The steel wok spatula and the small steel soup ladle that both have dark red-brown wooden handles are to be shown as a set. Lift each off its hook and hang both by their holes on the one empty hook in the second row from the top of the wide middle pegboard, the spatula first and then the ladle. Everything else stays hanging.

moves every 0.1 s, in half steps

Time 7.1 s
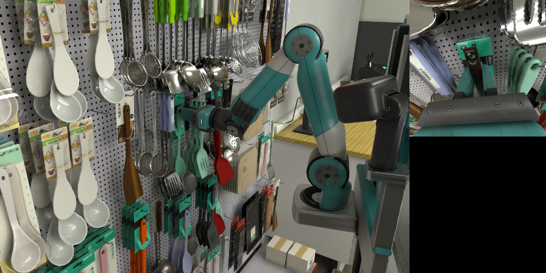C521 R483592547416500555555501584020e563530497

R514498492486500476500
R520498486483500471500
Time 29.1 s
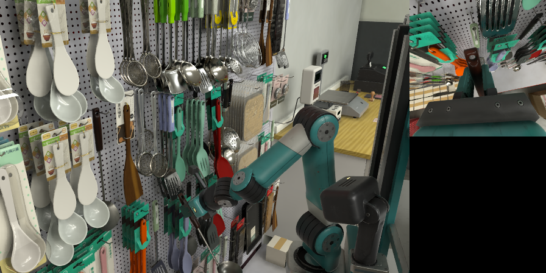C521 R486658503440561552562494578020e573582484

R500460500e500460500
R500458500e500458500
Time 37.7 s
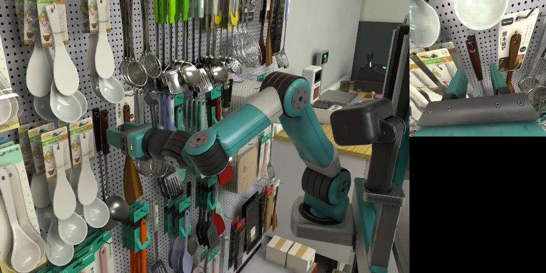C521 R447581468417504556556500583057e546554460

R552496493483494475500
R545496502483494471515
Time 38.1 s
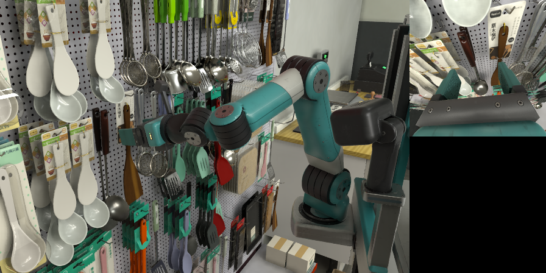C521 R456580468418525551553499585076e558545467

R541496504481494472500
R536496502484494477505
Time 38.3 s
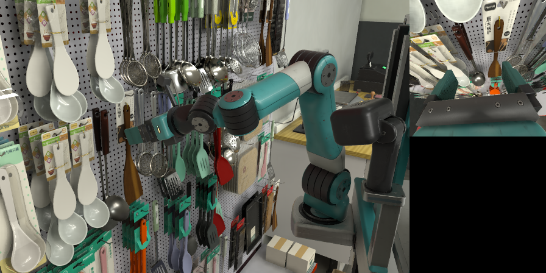C521 R462579468421539546550500586094e563543471

R524496502488496484500
R514498501494498490500
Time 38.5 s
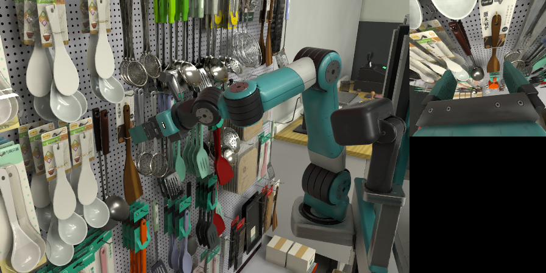C521 R464579468422545544549500587094e566541474

R505500501497498495500
hold
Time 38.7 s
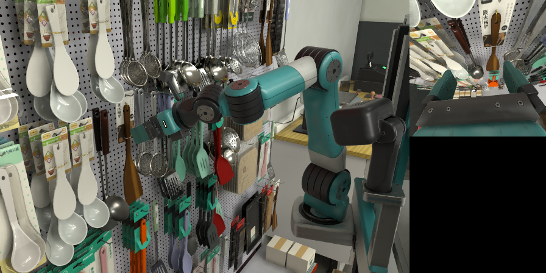C521 R464579468422546543549500587094e567541474

hold
hold
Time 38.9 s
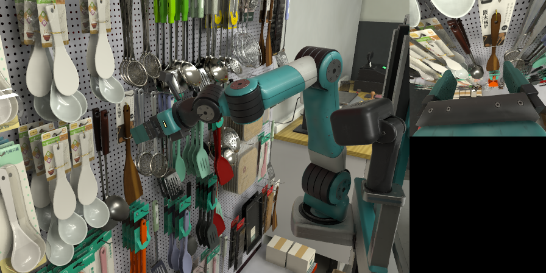C521 R464579468422546543549501587094e567541474

hold
hold
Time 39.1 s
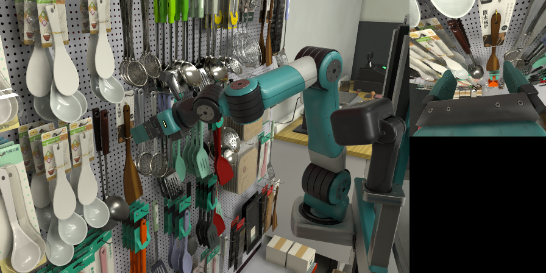C521 R464579468422546543549501587094e567541474

hold
hold
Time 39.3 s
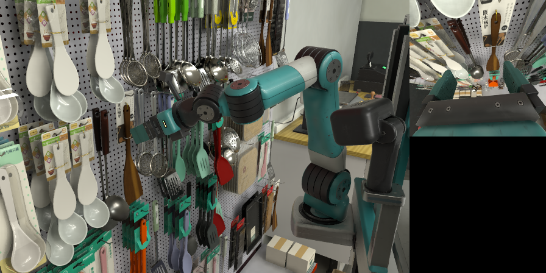C521 R464579468422546543549501587094e567541474

hold
hold
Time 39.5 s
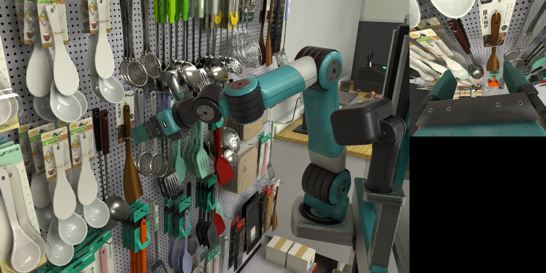C521 R464579468422546543549501587094e567541474

done
